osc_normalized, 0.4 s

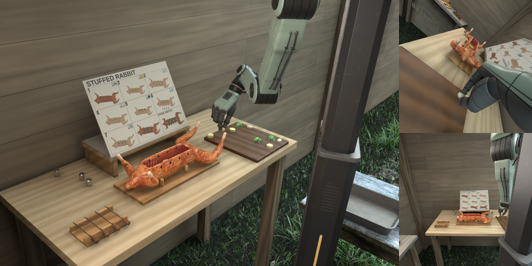R 354 -376 76, 11 1 -99, 44 90 6, 2, tips 19 40 149, 21 69 151, 8 52 85, -13 48 76. Base. Camera -14 1236 839, 25 -86 -44, -95 -30 4

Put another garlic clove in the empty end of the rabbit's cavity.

[0.162, 0.466, 0.161, -0.002, -0.037, -0.157, 1.00, 0.000, 0.000, 0.000, 0.000, 0.000, 0.000, 0.000, 0.000, 0.000, 0.000, 0.000, 0.000, 0.000, 0.000, 0.000]
